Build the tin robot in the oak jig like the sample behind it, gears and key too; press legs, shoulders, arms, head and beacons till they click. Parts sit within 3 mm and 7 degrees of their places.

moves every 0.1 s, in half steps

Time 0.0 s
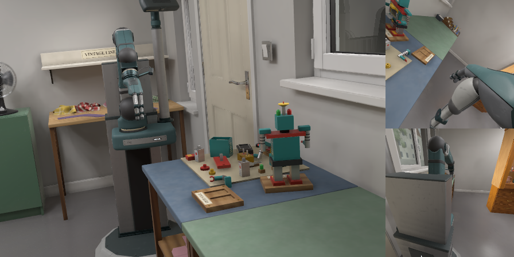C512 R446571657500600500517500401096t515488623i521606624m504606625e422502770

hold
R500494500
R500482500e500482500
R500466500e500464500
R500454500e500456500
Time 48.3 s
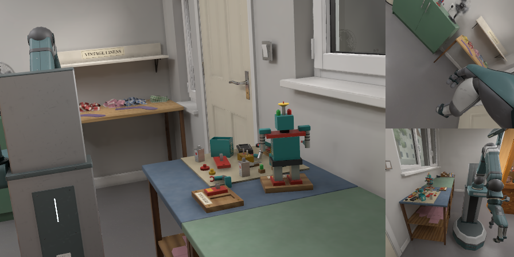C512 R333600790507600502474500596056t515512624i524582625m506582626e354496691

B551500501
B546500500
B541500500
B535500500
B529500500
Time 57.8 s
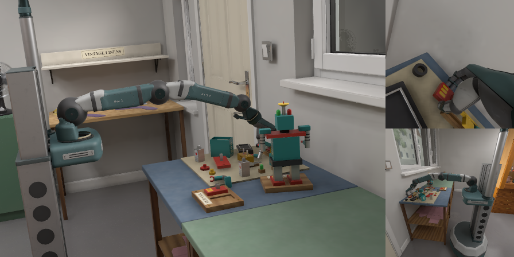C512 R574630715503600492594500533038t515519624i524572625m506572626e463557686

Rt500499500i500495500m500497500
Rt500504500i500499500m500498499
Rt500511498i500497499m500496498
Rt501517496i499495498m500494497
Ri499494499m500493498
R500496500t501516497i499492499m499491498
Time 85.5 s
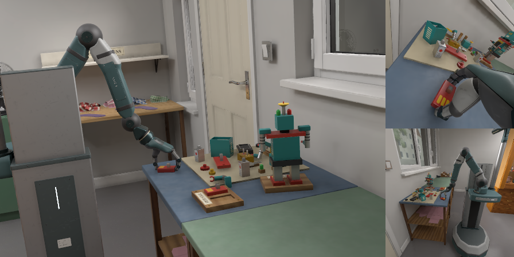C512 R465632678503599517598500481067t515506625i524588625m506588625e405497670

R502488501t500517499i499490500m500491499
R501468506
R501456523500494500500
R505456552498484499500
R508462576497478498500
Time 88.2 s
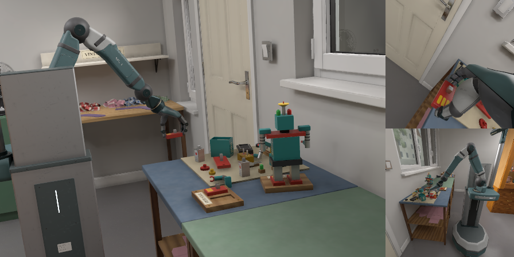C512 R473607719500599512596497529067t515505624i524587625m506587625e394490675

B455500499
B449500498
B444500498
B440500498
B436500499
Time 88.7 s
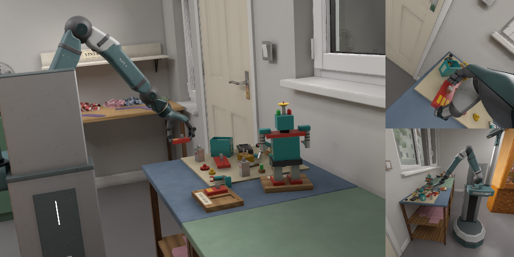C512 R482607691500599512596497528067t515505624i524587625m507587625e402490648

B433500499
B430500498
B429500498
B429500498
B429500499
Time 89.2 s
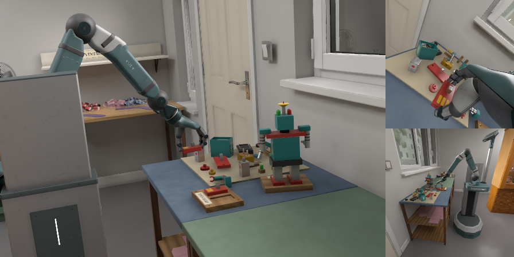C512 R493607654500599513596497528067t515505624i524587625m507587625e413490611

B430500499
B431500499
B434500498
B437500498
B442500499
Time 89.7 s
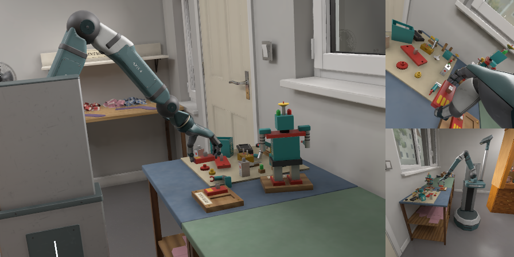C512 R504607618500599513596497527067t515505624i524587625m507587625e424490575

B446500499
B452500499
B457500499
B464500499
B470500499
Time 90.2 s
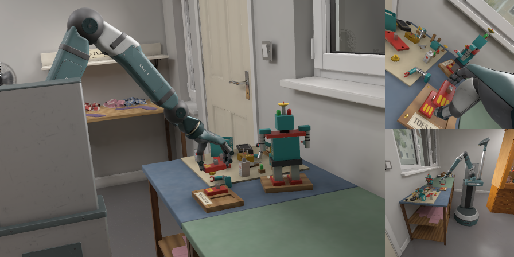C512 R511607593500599513596497527067t515505624i524587625m507587625e431490551

B478500500
B485500500
B493500500
hold
hold
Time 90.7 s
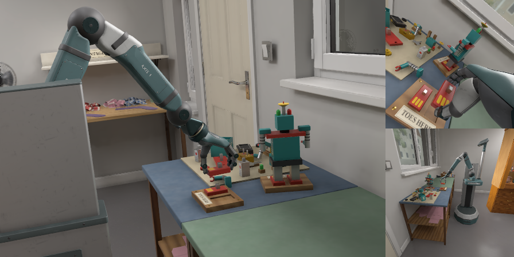C512 R513607586500599513596497527067t515505624i524587625m507587625e433490544

hold
hold
R502520497498500499500
R503542492
R505556489498500499500
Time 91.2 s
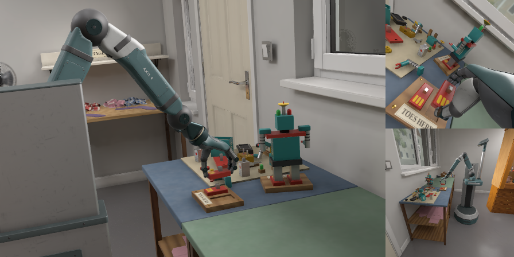C512 R513612585500599512596497527067t515505624i524587625m507587625e436492545

R505556489497498498500
R506546492
R504532493
R502516494
hold
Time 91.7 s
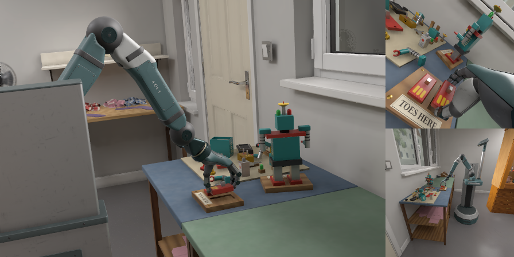C512 R514622583501599510596496528067t515505624i524587625m507587625e443497548

hold
R500500500499500502500
hold
R500500500500500500500
hold
R500496500
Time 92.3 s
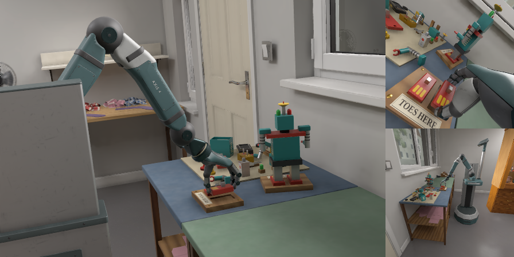C512 R514622583500600510596497528067t515505624i524587625m507587625e444497548

R499480504t500517500
R497466512502500501500
R489466534506500502500
R484472557509498501500
R481480567511498502500
